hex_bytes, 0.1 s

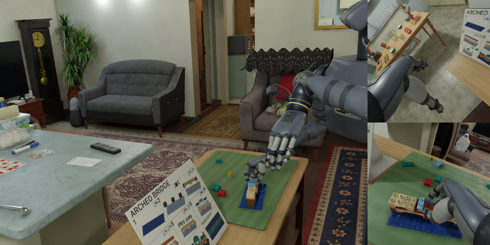R 256 711 1390, -22 92 -32, -89 -5 45, 5, tips 12 33 122, 16 62 124, 7 45 63, -10 43 56, -22 42 51. L 249 397 917, 0 100 0, 70 0 71, 96, tips 15 12 123, 21 -106 124, 4 -106 125, -13 -107 122, -28 -104 102. Base. Camera 792, -2 29 96, 100 6 0

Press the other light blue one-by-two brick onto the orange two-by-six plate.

7FD8067FB800800800FFF800800800800800800800800800800800800800800800800800800800800800000800800800800800800800800800800800800800800800800800800
